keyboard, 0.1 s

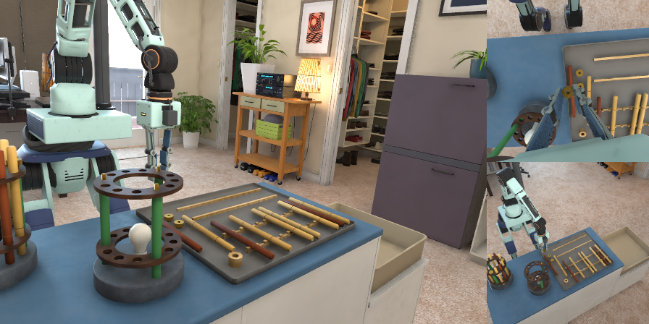R -202 270 876, 0 100 0, 60 0 80, 24. Base. Camera 1131, 2 25 97, 100 -7 0

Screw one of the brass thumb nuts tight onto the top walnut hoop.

> d5 r15 s19 q7 x24
